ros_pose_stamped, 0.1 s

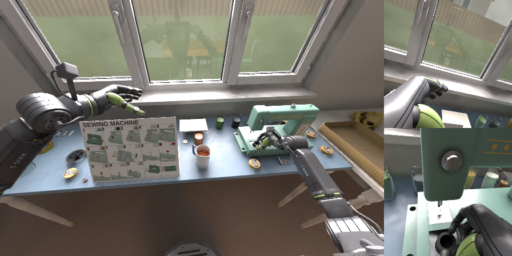R 553 -425 63, 25 41 -88, 85 -53 -1, 17, tips 17 24 107, 18 68 108, 6 45 62, -10 42 56, -22 42 51. L 515 122 398, 25 -82 -51, -97 -21 -12, 96, tips 15 12 123, 21 -106 124, 4 -106 125, -13 -107 122, -28 -104 102. Base. Camera 105 -10 637, 73 -8 -68, -11 -99 0
right_pose: {position: {x: 0.5531, y: -0.4249, z: 0.0626}, orientation: {x: -0.848, y: -0.469, z: -0.216, w: 0.122}}
right_gripper: {position: 0.0171}
right_thumb: {thumb_x: 0.0170, thumb_y: 0.0244, thumb_z: 0.1069}
right_index: {index_x: 0.0176, index_y: 0.0678, index_z: 0.1079}
right_middle: {middle_x: 0.0060, middle_y: 0.0452, middle_z: 0.0624}
right_ring: {ring_x: -0.0104, ring_y: 0.0424, ring_z: 0.0558}
right_little: {little_x: -0.0218, little_y: 0.0417, little_z: 0.0511}
left_pose: {position: {x: 0.5146, y: 0.1216, z: 0.3976}, orientation: {x: 0.658, y: -0.568, z: 0.417, w: 0.266}}
left_gripper: {position: 0.0960}
left_thumb: {thumb_x: 0.0150, thumb_y: 0.0120, thumb_z: 0.1231}
left_index: {index_x: 0.0211, index_y: -0.1056, index_z: 0.1242}
left_middle: {middle_x: 0.0040, middle_y: -0.1062, middle_z: 0.1253}
left_ring: {ring_x: -0.0126, ring_y: -0.1069, ring_z: 0.1215}
left_little: {little_x: -0.0281, little_y: -0.1044, little_z: 0.1022}
base: {forward: 0.0000, left: 0.0000, turn_left: 0.000}

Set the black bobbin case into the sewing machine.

right_pose: {position: {x: 0.5530, y: -0.4252, z: 0.0603}, orientation: {x: -0.848, y: -0.468, z: -0.215, w: 0.122}}
right_gripper: {position: 0.0018}
right_thumb: {thumb_x: 0.0170, thumb_y: 0.0284, thumb_z: 0.1052}
right_index: {index_x: 0.0184, index_y: 0.0619, index_z: 0.1058}
right_middle: {middle_x: 0.0060, middle_y: 0.0452, middle_z: 0.0623}
right_ring: {ring_x: -0.0106, ring_y: 0.0427, ring_z: 0.0555}
right_little: {little_x: -0.0213, little_y: 0.0416, little_z: 0.0511}
left_pose: {position: {x: 0.5148, y: 0.1218, z: 0.3975}, orientation: {x: 0.657, y: -0.568, z: 0.418, w: 0.266}}
